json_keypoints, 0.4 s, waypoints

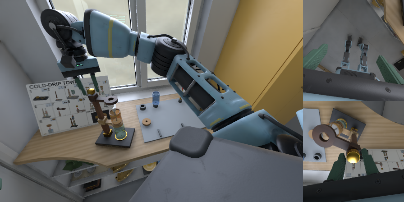R 586 -166 311, 0 -1 -100, 28 96 0, 36. L 350 105 351, 0 0 -100, 0 -100 0, 110. Base. Head -48 36. Camera 164 -65 517, 54 -60 -59, -74 -67 0
{"right": {"points": [585.6, -165.4, 431.2, 578.0, -193.0, 311.4, 593.8, -139.1, 311.1]}, "left": {"points": [349.5, 105.5, 471.5, 349.5, 40.3, 351.5, 349.7, 170.3, 351.4]}, "base": [0.0, 0.0, 0.000], "head": [-0.840, 0.628]}

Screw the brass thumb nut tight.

{"right": {"points": [585.9, -165.5, 430.9, 590.9, -188.9, 311.1, 581.2, -143.8, 310.7]}, "left": {"points": [349.5, 105.3, 471.5, 349.5, 40.2, 351.5, 349.7, 170.2, 351.4]}, "base": [0.1, 0.1, 0.000]}
